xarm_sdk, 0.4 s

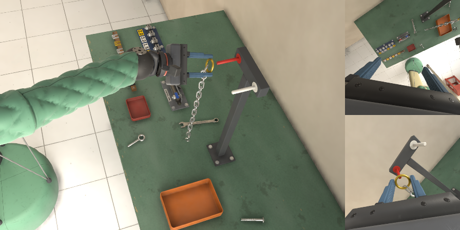R 923 283 521, 81 55 -21, 32 -71 -62, 41. L 720 519 702, 0 0 -100, 0 -100 0, 110. Camera 1032 -405 1296, -15 53 -84, 93 37 6
right.set_servo_cartesian([923.2, 282.9, 521.0, -109.0, -48.8, -41.4])
right.set_gripper_position(314)
left.set_servo_cartesian([719.5, 519.3, 701.6, 180.0, 0.1, 0.0])
left.set_gripper_position(850)

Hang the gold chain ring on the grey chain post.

right.set_servo_cartesian([954.6, 310.4, 519.9, -108.8, -48.8, -41.6])
right.set_gripper_position(239)
left.set_servo_cartesian([720.3, 519.9, 700.9, 180.0, 0.0, 0.0])
